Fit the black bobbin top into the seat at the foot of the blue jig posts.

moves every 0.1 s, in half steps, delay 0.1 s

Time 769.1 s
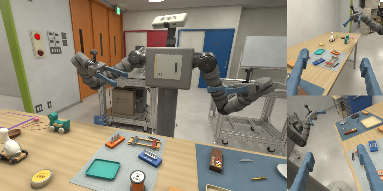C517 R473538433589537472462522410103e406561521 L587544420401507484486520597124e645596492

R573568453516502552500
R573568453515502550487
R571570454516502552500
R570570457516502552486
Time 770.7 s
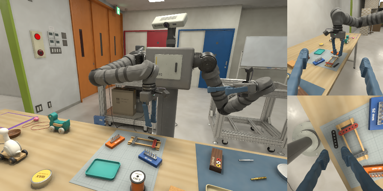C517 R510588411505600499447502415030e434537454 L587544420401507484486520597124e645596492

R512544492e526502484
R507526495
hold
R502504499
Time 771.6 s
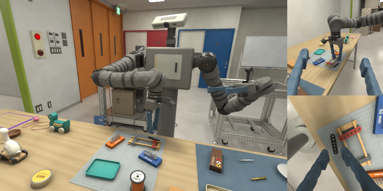C517 R512595409499600500447499415030e440537450 L587544420401507484486520597124e645596492

R502556499499498498500
R500548500e498516507
R500538500499500498500e497506503
R500524500
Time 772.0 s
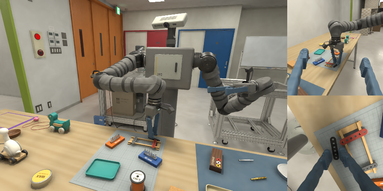C517 R512603409500600500448500415018e440542451 L587544420401507484486520597124e645596492

hold
R500506500
R500506500500500500491
hold
hold
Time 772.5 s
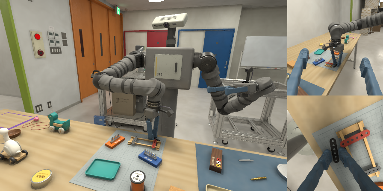C517 R512606409500600500448500415018e440541452 L587544420401507484486520597124e645596492

hold
hold
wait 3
R500490500
R499472498
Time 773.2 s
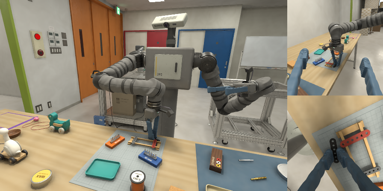C517 R512606409500600500447500415009e440542452 L587544420401507484486520597124e645596492

R501446496500502500500
R498424488500504500496
R494414466
R488414436500506500497
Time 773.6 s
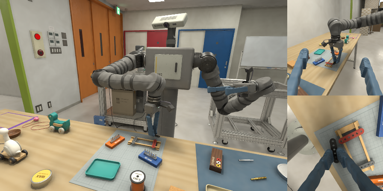C517 R512598408500600500447500415009e439538450 L587544420401507484486520597124e645596492

R483434404500506500509
R480460382500508500490
R480484376500508500505e555478468
R481498386
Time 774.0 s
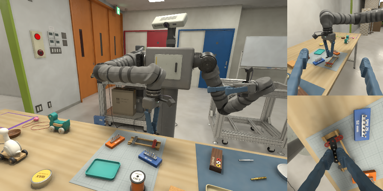C517 R509588394500600501444501417008e443528446 L587544420402507484486520597124e645596492

R486502418498504501495
R490504455498502501505
R496502482496502501497
R498502494
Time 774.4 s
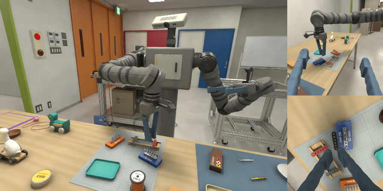C517 R508588381500600501442501419012e451526442 L587544420402507484486520597124e645596492

hold
hold
hold
hold
R508514499500500500491
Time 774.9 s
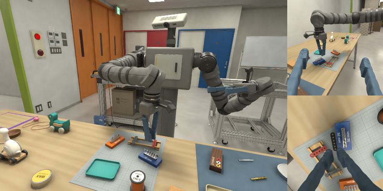C517 R507588381500600500441500419009e451527442 L587544420401507484486520597124e645596492

R517528500
R523540500
R525546500
R522550501
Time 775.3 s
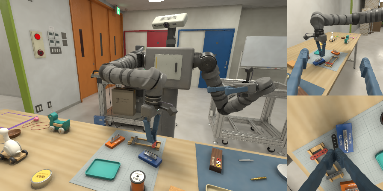C517 R509592381500600500441500419000e453528442 L587544420401507484486520597124e645596492

R515554501
R508552499
R504552501
R502544499
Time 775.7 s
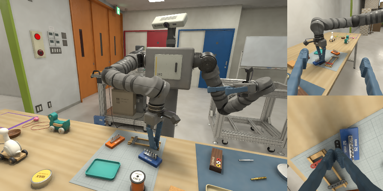C517 R512600381500600500441500419000e455533442 L587544420401507484486520597124e645596492

R503536501500498500500
R506522500500492500500
R515510499500484500500
R521504499500478500500
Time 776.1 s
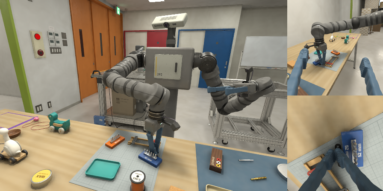C517 R512606381500600500442500418000e456537442 L587544420401507484486520597124e645596492

R525502498500474500500
R527502497500472500500
R528502496500472500500
R529502498500472500500
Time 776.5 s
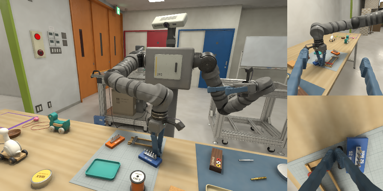C517 R516606381500600500453500412000e459536441 L587544420401507484486520597124e645596492

R529502498500472500500
R525502500500474500500e520504495
R521502499500478500500
R515502499
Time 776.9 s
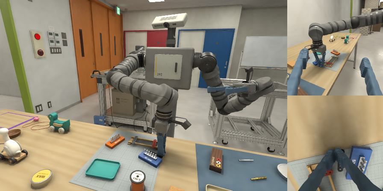C517 R521606380499600500469500405000e463535440 L587544420401507484486520597124e645596492

hold
R504494501
R502486499499498498510
R504476494499498498508
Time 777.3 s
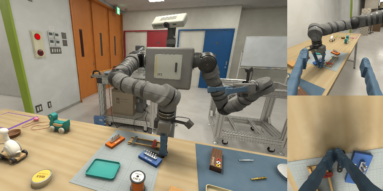C517 R522606380499600500473500404000e464535440 L587544420401507484486520597124e645596492

R509472488500500500520
R513474483
R513478483
R508486487500500500500
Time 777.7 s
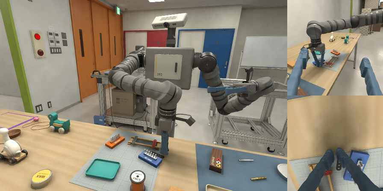C517 R523602379500600500473500404006e465533439 L587544420401507484486520597124e645596492

hold
hold
hold
hold
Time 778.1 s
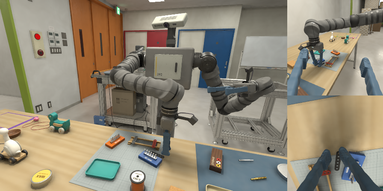C517 R524600377500600500473500404020e467531438 L587544420401507484486520597124e645596492

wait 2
R488500502500510500489
R476502504500522500500
R464504506500532500500
R458508508500536500500
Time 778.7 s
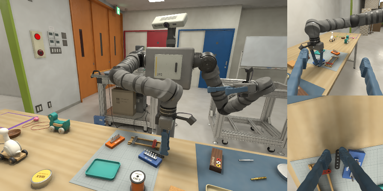C517 R522601378500600500465500406020e465532439 L587544420401507484486520597124e645596492

R465516508500534500500
R474524505500528500500
R484528503
R494528502
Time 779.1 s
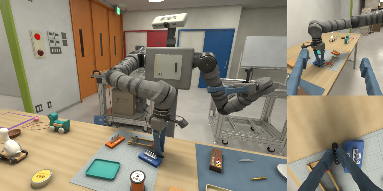C517 R517604379500600500450500413008e461535441 L587544420401507484486520597124e645596492

R500520500500496500500
R506512500500486500500
R510504499500478500500
R513502500500476500500
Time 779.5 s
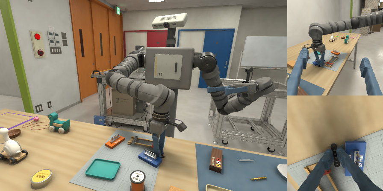C517 R517606379500600500453500412008e461536441 L587544420401507484486520597124e645596492

R515502499500474500497
R515502499500474500500
R512502498500474500500
R512502498500478500509
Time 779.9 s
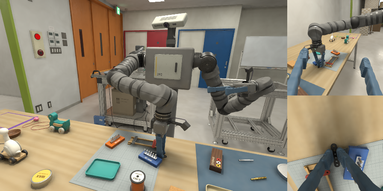C517 R519606379500600500466500406009e462535440 L587544420401507484486520597124e645596492

R512502498500484500500
R513502500
hold
R504500501
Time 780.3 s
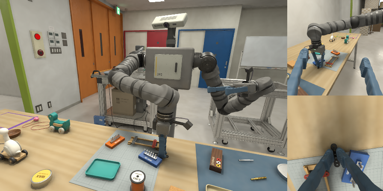C517 R521606378500600500474500404008e464534440 L587544420401507484486520597124e645596492

R502494499
R502488499500500500514
R509480497
R515476495
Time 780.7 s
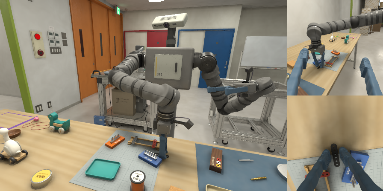C517 R521605378500600500474500403022e464533439 L587544420401507484486520597124e645596492

R515482495e515496495
hold
hold
hold
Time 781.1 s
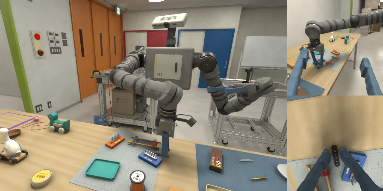C517 R523603378500600500474500403022e466532439 L587544420401507484486520597124e645596492

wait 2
R504508499500500500497
R508518497
R508524497
R504524499
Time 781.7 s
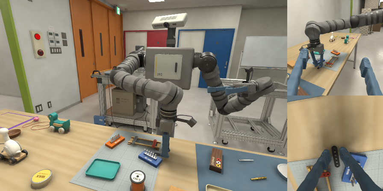C517 R524604378500600500474500403019e468534439 L587544420401507484486520597124e645596492

R502516499
R500510500
hold
R500504500500500500490
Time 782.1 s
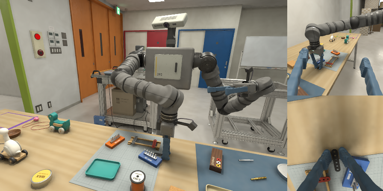C517 R524606378500600500474500403019e468535439 L587544420401507484486520597124e645596492

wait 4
R500502500
hold
hold
R500488500
R500470500500502500500
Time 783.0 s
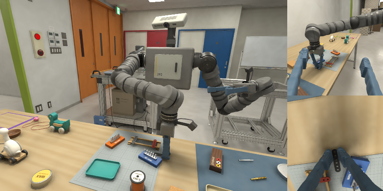C517 R524606378500600500474500403012e468535439 L587544420401507484486520597124e645596492

R500448500500510500500
R497434497500522500500
R483428489500530500500
R469430479500536500500
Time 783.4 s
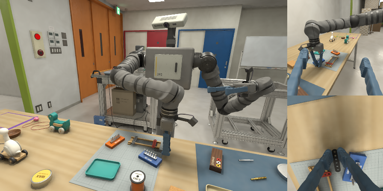C517 R524599377500600500468500405012e467530438 L587544420401507484486520597124e645596492

R451448468500538500500
R442468461500538500500
R439492460500534500500
R448508465500528500500
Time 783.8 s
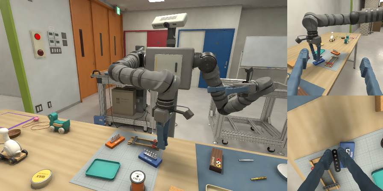C517 R518591373500600500451500413012e465526438 L587544420401507484486520597124e645596492

R464522477500518500500
R481528488
R492522496501504502500
hold
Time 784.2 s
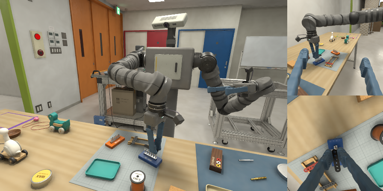C517 R511594369500600500441500419012e465527438 L587544420402507484486520597124e645596492

hold
hold
hold
R502504499
R502508499
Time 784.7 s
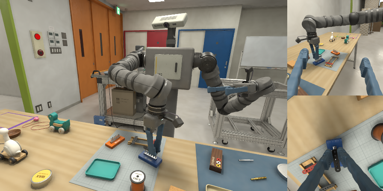C517 R511595369499600500440500420012e465527438 L587544420401507484486520597124e645596492

R500512500e501516502
R499512498
R500510500
R500508500
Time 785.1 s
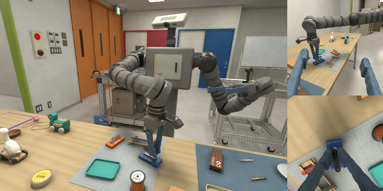C517 R511596369499600500440500420012e466529438 L587544420401507484486520597124e645596492

hold
R500504500
R500502500
hold
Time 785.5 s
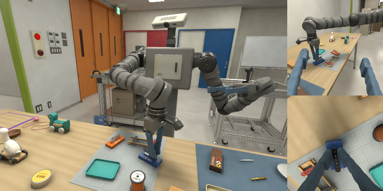C517 R511597369499600500440500420012e466530438 L587544420401507484486520597124e645596492

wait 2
R500504500
R500510500
R500516500
R500518500
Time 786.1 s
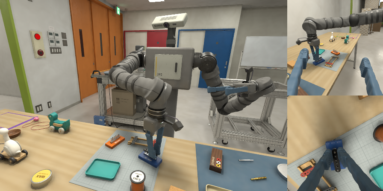C517 R511598369499600500440500420012e466530438 L587544420401507484486520597124e645596492

R500516500
R500514500
R500510500
R500508500
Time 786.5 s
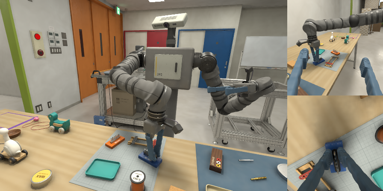C517 R511601369499600500440500420012e466531438 L587544420401507484486520597124e645596492

hold
hold
R500504500500500500512
hold
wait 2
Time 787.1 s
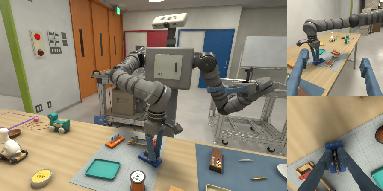C517 R511601369499600500440500420012e466532438 L587544420401507484486520597124e645596492

R500504500
hold
R500498500
R500484500
R500464500500500500518
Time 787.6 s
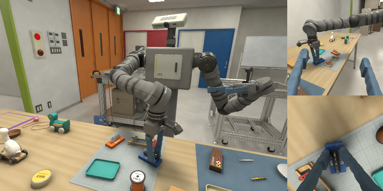C517 R511601369499600500440500420024e466532439 L587544420401507484486520597124e645596492

R500442500
R500426500500500500535
R500416500
R500414500500500500530
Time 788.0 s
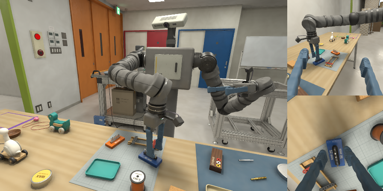C517 R511591369499600500440500420059e465525438 L587544420401507484486520597124e645596492

R500418500
R500428500
R500450500
hold
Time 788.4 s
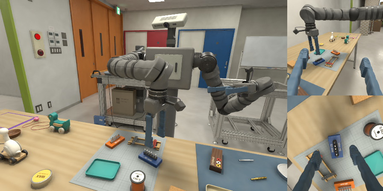C517 R511579369499600500440499420070e464518437 L587544420401507484486520597124e645596492

hold
hold
hold
hold
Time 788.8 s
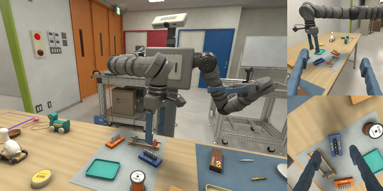C517 R511578368499600500440500420070e465517437 L587544420401507484486520597124e645596492

hold
hold
hold
hold
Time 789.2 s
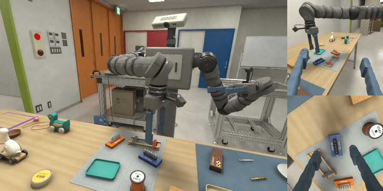C517 R511578368499600500440500420070e465517437 L587544420401507484486520597124e645596492

hold
hold
hold
hold
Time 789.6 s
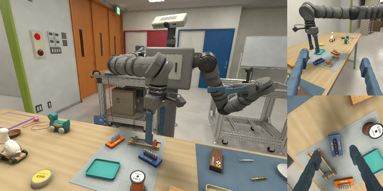C517 R511578368499600500440500420070e465517437 L587544420401507484486520597124e645596492

done
